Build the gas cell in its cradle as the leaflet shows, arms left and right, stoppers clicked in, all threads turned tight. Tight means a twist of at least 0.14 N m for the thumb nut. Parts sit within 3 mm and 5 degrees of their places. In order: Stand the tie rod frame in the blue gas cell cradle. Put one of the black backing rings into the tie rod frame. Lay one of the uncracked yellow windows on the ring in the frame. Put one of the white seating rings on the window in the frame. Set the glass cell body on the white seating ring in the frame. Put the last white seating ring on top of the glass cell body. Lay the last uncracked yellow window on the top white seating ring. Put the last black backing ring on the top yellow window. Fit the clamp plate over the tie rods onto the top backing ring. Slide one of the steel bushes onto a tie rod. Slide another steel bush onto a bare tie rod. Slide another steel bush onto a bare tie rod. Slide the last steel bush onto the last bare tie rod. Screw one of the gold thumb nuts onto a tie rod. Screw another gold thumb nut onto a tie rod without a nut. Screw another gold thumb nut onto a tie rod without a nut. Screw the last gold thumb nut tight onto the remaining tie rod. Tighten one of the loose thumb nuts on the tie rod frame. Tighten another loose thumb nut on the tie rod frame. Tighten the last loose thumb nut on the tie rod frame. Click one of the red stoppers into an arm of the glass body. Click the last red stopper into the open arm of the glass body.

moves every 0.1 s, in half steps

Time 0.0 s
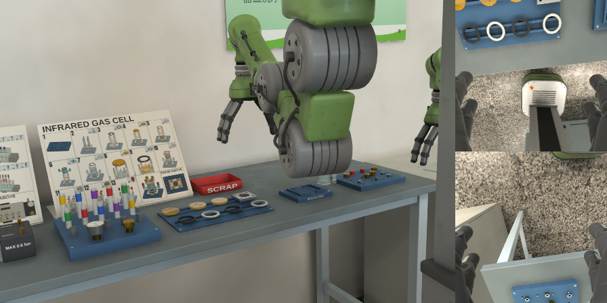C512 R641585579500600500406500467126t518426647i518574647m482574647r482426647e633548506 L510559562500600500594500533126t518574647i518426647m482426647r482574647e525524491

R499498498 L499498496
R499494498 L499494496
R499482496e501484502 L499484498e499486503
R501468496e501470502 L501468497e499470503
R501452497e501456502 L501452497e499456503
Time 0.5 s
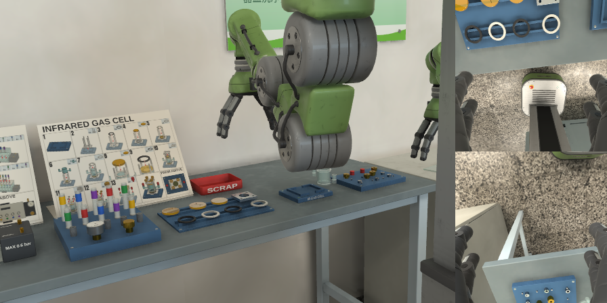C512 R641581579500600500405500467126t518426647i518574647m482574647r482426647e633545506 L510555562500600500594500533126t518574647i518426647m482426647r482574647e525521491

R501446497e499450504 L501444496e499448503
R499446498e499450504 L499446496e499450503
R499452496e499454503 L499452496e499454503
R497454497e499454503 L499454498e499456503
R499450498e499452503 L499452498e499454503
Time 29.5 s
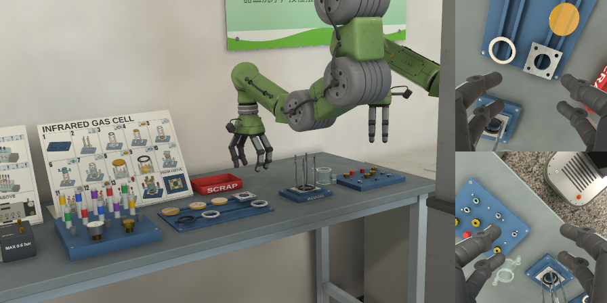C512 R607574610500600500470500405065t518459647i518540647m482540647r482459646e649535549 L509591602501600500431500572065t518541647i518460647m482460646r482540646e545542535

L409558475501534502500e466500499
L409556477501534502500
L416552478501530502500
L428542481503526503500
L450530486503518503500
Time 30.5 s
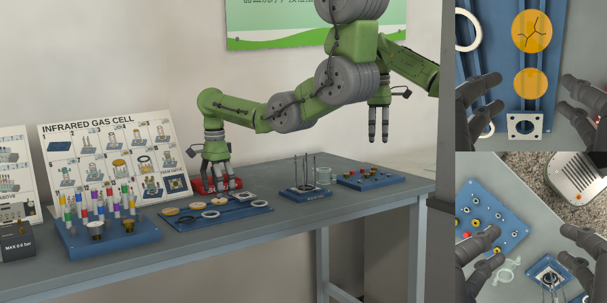C512 R607574610500600500470500405065t518459647i518540647m482540647r482459646e649536549 L486606596500600501454499589065t518541647i518459647m482460646r482540646e535542536

L502498499
L503498501
hold
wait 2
L503512497t500495500i500505500m500505500r500495500
L503526497498500501500
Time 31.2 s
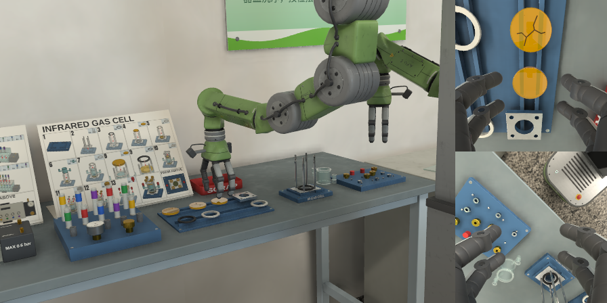C512 R607574610500600500470500405065t518459647i518540647m482540647r482459646e649536550 L486607596500600501454499589064t518540647i518460647m482460646r482540646e535543536

L504534499t500495500i500505500m500505500r500495500
L504530499t500495500i500505500m500505500r500495500
L503522497t500495500i500505500m500505500r500495500
L502510499t500495500i500505500m500505500r500495500
Lt500495500i500505500m500505500r500495500
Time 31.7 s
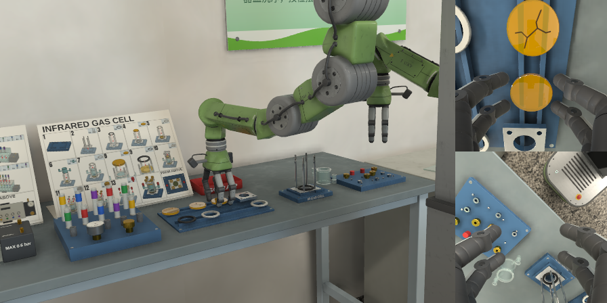C512 R607574610500600500470500405065t518459647i518540647m482540647r482459646e649536550 L486613596500600500454500589048t518532647i518468647m482468647r482532646e535544536

Lt500495500i500505500m500505500r500495500
L501498497t500495500i500505500m500505500r500495500
Lt500495500i500505500m500505500r500495500
Lt500495500i500505500m500505500r500495500
Lt501500500i500505500m500505500r500495500
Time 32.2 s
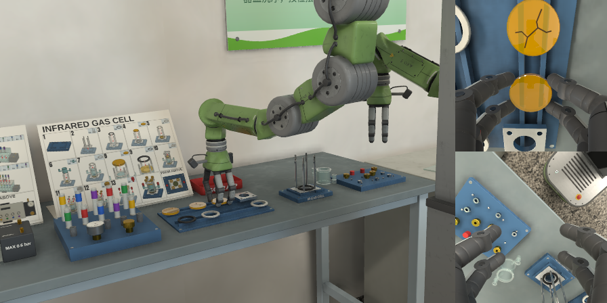C512 R607574610500600500470500405065t518459647i518540647m482540647r482459646e649536550 L486613596500600500454500589035t519526647i518475647m482475647r482525647e535545536

Lt500499500i500502500m500502500r500499500
Lt500494498i500508498m500508498r500493498
Lt500489497i500513496m500513496r500487496
Lt500491497i500512496m500512496r500488496
L502496499
L502482499i500512496r500488496
L509466501500498500500t500492497m500512496
L536450506500488500500t500491497
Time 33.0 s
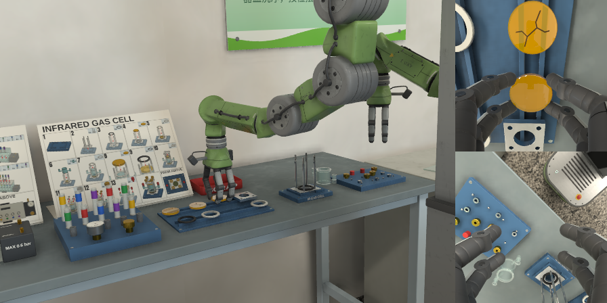C512 R607574610500600500470500405065t518459647i518540647m482540647r482459646e649536550 L487610597500600500454500589032t519524646i518476646m482476646r482524646e535544536

L564440514500478500500
L583434520499470498500t499490497i500514496m500514496r500486496
L592434521499468498500t499489497i500516495m500516495r500484495
L593436523499466498500
L593436523499466498500
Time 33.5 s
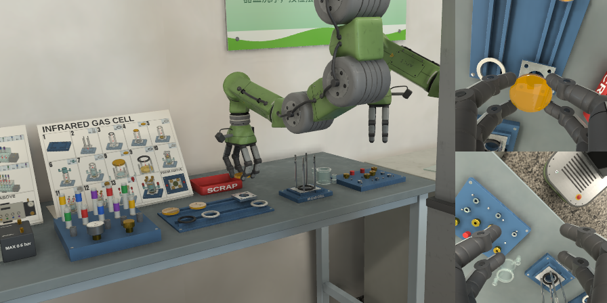C512 R607574610500600500470500405065t518459647i518540647m482540647r482459646e649536550 L507595601500600500434499575031t518523646i518476646m482476646r482523646e544543534

L593436523499466498500
L595442522499466498500
L599458523499466498500
L606474524499466498500
L610488525497466499500
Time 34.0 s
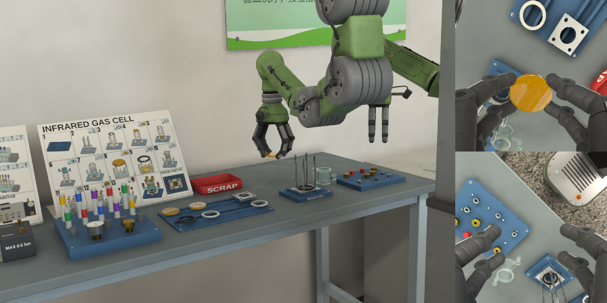C512 R607574610500600500470500405065t518459647i518540647m482540647r482459646e649536550 L531582608500600501414499551031t518523646i518476646m482476646r482523646e552540536

L609496526499466498500
L595498522499470498500
L576500516499476498500
L543498508
L515500501501496497500
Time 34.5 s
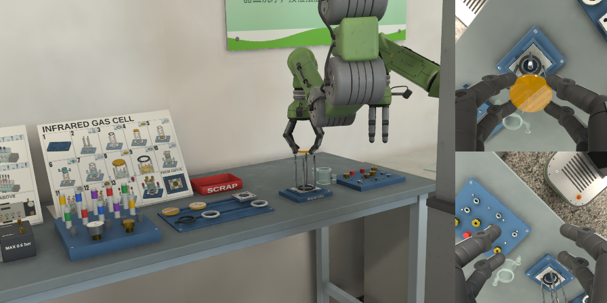C512 R607574610500600500470500405065t518459647i518540647m482540647r482459646e649536550 L553582613500600499405500530031t518523646i518476646m482476646r482523646e559541540

L501498497
hold
hold
hold
L499500498
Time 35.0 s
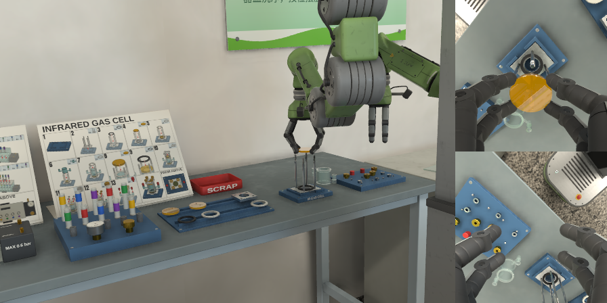C512 R607574610500600500470500405065t518459647i518540647m482540647r482459646e649536550 L553582613501600500405501530031t518523646i518476646m482476646r482523646e558542540

hold
hold
L499498496
hold
hold
L499504498501500502500
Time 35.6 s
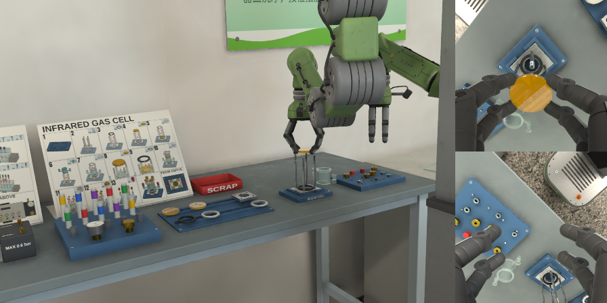C512 R607574610500600500470500405065t518459647i518540647m482540647r482459646e649536550 L552582613501600500405501530031t518523646i518476646m482476646r482523646e558542539

L499510498
L499514498
L499518498
L499532498
L499548498
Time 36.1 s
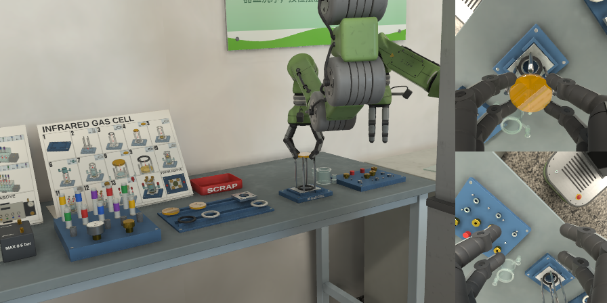C512 R607574610500600500470500405065t518459647i518540647m482540647r482459646e649536550 L552587613500600500405500530031t518523646i518476646m482476646r482523646e558544539

L501566496
L501576497
L501576497
L501566497
L501546497
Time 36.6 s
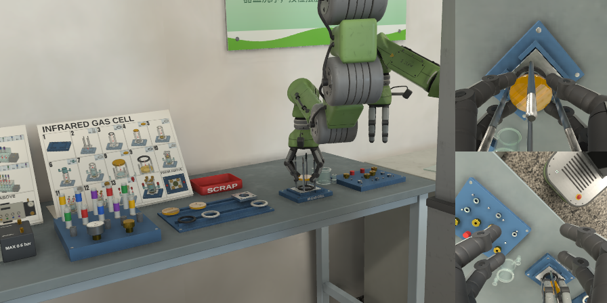C512 R607574610500600500470500405065t518459647i518540647m482540647r482459646e649536550 L552605613500600499405500530031t518523646i518476646m482476646r482523646e559551537

L499524496
L499508498
hold
hold
hold
Lt500494499i501508498m501508498r501492498
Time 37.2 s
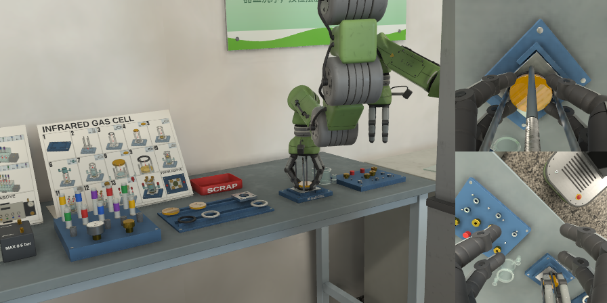C512 R607574610500600500470500405065t518459647i518540647m482540647r482459646e649536550 L552609613500600500405500530031t518523646i518476646m482476646r482523646e559553536

L499500498t500501500i500501500m500501500r500499500
Li500499500m500499500r500501500
Lt500501500i500498500m500498500r500501500
L501496497t500502500i500498500m500498500r500502500
L501488497t500503500i500498500m500498500r500502500
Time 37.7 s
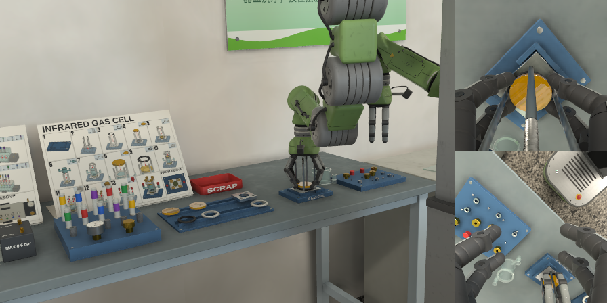C512 R607574610500600500470500405065t518459647i518540647m482540647r482459646e649536550 L552609613500600500405500530037t519526647i518473647m482473647r482526646e559553536

L501464497t500509500i500492500m500492500r500509500
L499438498t500510500i500490500m500490500r500510500
L499418498
L499408498
L499402498r500502500
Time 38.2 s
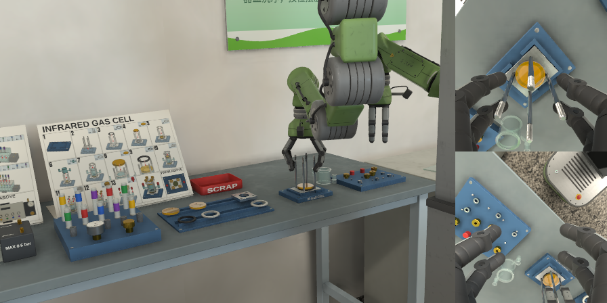C512 R607574610500600500470500405065t518459647i518540647m482540647r482459646e649536550 L552593613500600501405500530057t519536647i518464647m482464647r482536646e559548538

L496408495
L476434481498512501500
L451466462498524501500
L426490447498534501500
L416504441500538500500
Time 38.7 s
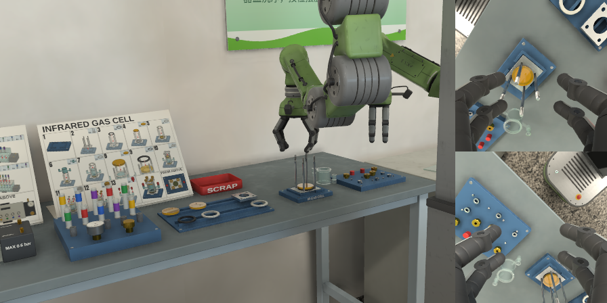C512 R607574610500600500470500405065t518459647i518540647m482540647r482459646e649536550 L543579607500600501410499544058t519537647i518463647m482463647r482536646e556541534

L415514439500540500500
L418522442498540501500
L430544452498540501500e490506465
L444568460499542503500e496516470
L451584464499542503500
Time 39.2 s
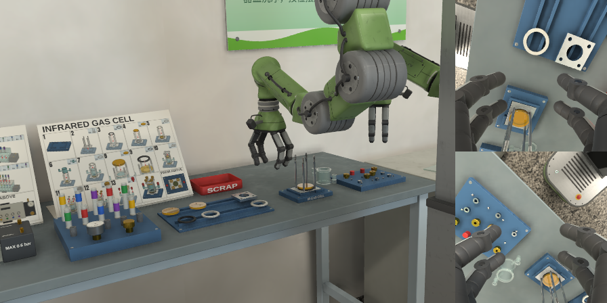C512 R607574610500600500470500405065t518459647i518540647m482540647r482459646e649536550 L524588594500600500432500573058t519537647i518463647m482463647r482536646e553543524

L454586465501540502500
L460576470501534502500
L468562475501528502500
L482536485
hold
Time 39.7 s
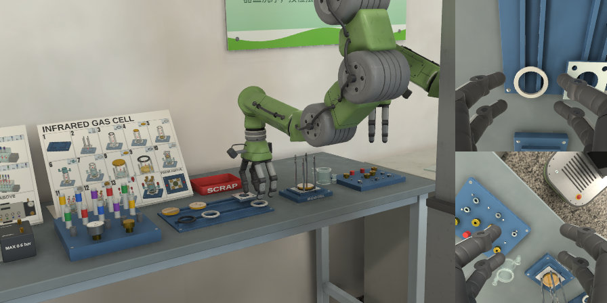C512 R607574610500600500470500405065t518459647i518540647m482540647r482459646e649536550 L514606587500600500454500589058t519537647i518463647m482463647r482536646e552548520

L502498499501502502500
hold
L502498499500500500500
L501502497t500497500i500503500m500503500r500497500
L502516499t500495500i500505500m500505500r500495500
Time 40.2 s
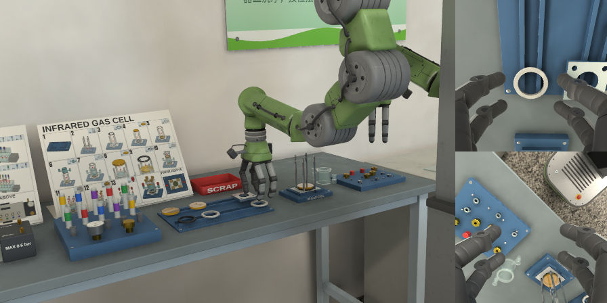C512 R607574610500600500470500405065t518459647i518540647m482540647r482459646e649536550 L515606587500600500454500589057t519536647i518463647m482464647r482536646e552548520

L504530501t500495500i500505500
L504534501t500495500i500505500m500505500r500495500
L504532499t500495500i500505500m500505500r500495500
L502520499t500495500i500505500m500505500r500495500
L502508499t500495500i500505500m500505500r500495500
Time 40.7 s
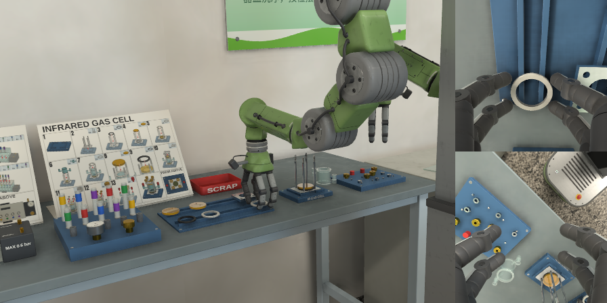C512 R607574610500600500470500405065t518459647i518540647m482540647r482459646e649536550 L515614587500600500454500589041t519528647i518471647m482471647r482529647e553551520

Lt500495500i500505500m500505500r500495500
L501500497t500495500i500505500m500505500r500495500
Lt500499500i500505500m500505500r500495500
Lt500497499i500504499m500504499r500497499
Lt500493498i500510497m500510497r500490497
Lt500488496i500516495m500516495r500484495
L501496497t500487496i500517495m500516495r500483495
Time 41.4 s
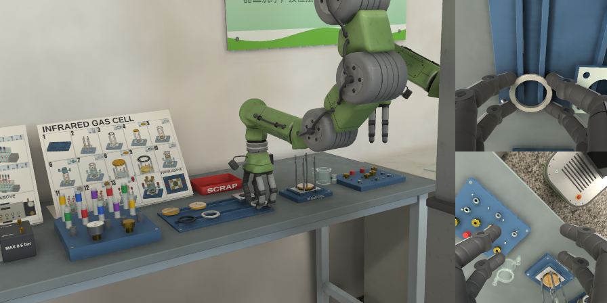C512 R607574610500600500470500405065t518459647i518540647m482540647r482459646e649536550 L515614587500600500454500589032t519523646i518476646m482476646r482523646e553551520

L501484497i500516495m500516495r500484495
L504468501500496500500
L516442509500486500500
L530420519500474500500i500517495
L539408527500466500500
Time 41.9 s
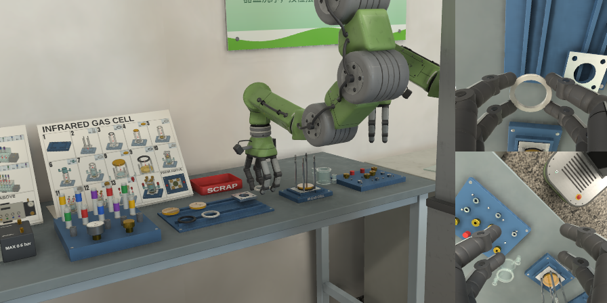C512 R607574610500600500470500405065t518459647i518540647m482540647r482459646e649536550 L519601590500600501444499583031t519523646i518476646m482476646r482523646e553548520

L545408531499460498500
L550412533499460498500
L554420534499460498500
L566444543500460500500
L578474553500458500500
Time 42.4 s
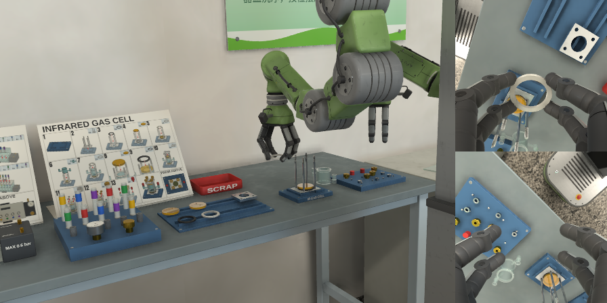C512 R607574610500600500470500405065t518459647i518540647m482540647r482459646e649536550 L533583600499600501418499557031t519523646i518476646m482476646r482523646e554541527

L586494559499460498500
L588498558499462498500
L577500549499466498500
L560500538502472499500
L534500520502484499500
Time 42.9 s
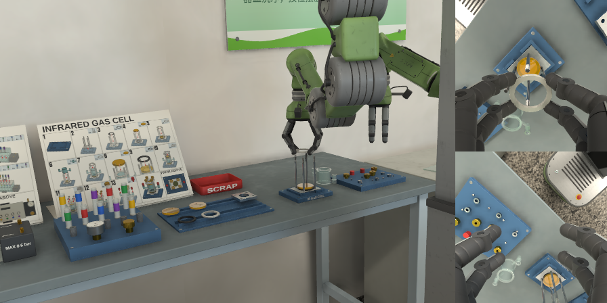C512 R607574610500600500470500405065t518459647i518540647m482540647r482459646e649536550 L552582613499600500405499531031t519523646i518476646m482476646r482523646e558542539

hold
hold
hold
L497504497501500497500
L497510497
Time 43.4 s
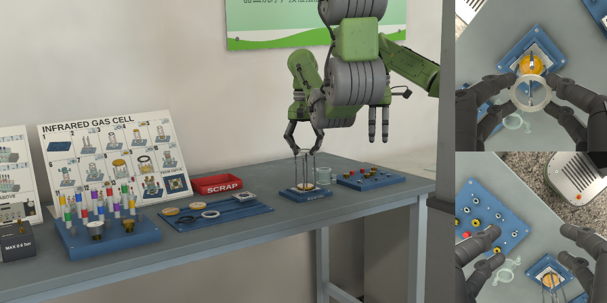C512 R607574610500600500470500405065t518459647i518540647m482540647r482459646e649536550 L552583613500600500404500530031t519523646i518476646m482476646r482523646e558542539

L497514497
L499518498
L499532498
L501550497
L499566496
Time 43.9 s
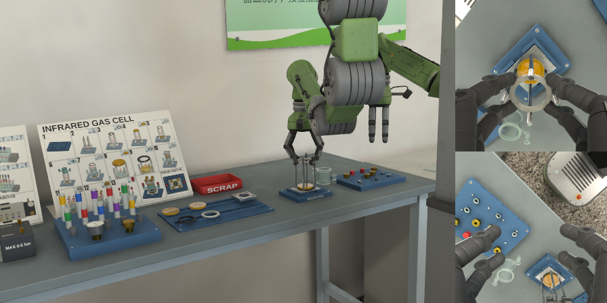C512 R607574610500600500470500405065t518459647i518540647m482540647r482459646e649536550 L552592613501600500404501530031t519523646i518476646m482476646r482523646e558546538

L499576498
L499576498
L501566497
L499544498
L501524496
